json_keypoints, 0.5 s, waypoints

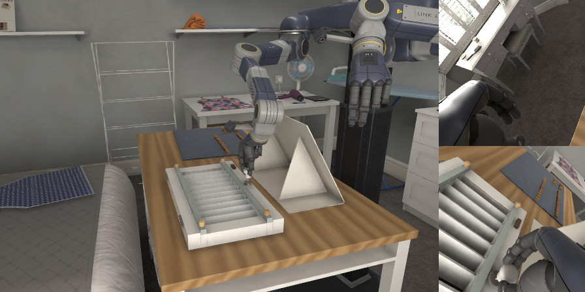R 448 34 97, 1 0 -100, -21 -98 0, 21, tips 16 29 125, 24 64 125, 6 66 125, -10 43 56, -22 42 51. L 398 379 326, 0 0 -100, -70 -71 0, 21, tips 14 -29 124, 24 -65 126, 6 -65 125, -10 -40 66, -21 -39 60. Base. Camera 966 837 490, -44 -84 -31, -88 47 -2
{"right": {"points": [447.6, 33.8, 216.8, 452.5, 54.3, 96.9, 443.8, 13.9, 96.7], "thumb": [15.5, 28.7, 124.5], "index": [24.0, 64.0, 125.3], "middle": [6.0, 66.0, 125.4], "ring": [-9.8, 42.6, 56.2], "little": [-22.0, 41.8, 50.9]}, "left": {"points": [398.5, 379.1, 446.4, 383.9, 364.3, 326.4, 413.0, 393.8, 326.4], "thumb": [14.5, -28.9, 124.3], "index": [23.6, -65.5, 125.6], "middle": [6.2, -65.1, 125.4], "ring": [-9.9, -40.2, 66.1], "little": [-21.0, -39.2, 59.9]}, "base": [0.0, 0.0, 0.000]}

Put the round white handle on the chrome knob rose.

{"right": {"points": [451.2, 34.7, 210.5, 452.4, 46.7, 90.4, 446.8, 20.8, 90.7], "thumb": [16.5, 40.9, 121.5], "index": [23.4, 58.9, 123.5], "middle": [5.9, 59.8, 123.2], "ring": [-10.0, 42.3, 56.3], "little": [-21.5, 41.1, 51.0]}, "left": {"points": [398.5, 379.1, 446.4, 383.8, 364.5, 326.4, 413.0, 394.0, 326.4], "thumb": [14.6, -28.8, 124.3], "index": [23.5, -65.4, 125.6], "middle": [6.2, -65.2, 125.4], "ring": [-9.9, -40.2, 65.6], "little": [-20.7, -39.2, 60.0]}, "base": [0.0, 0.1, 0.000]}
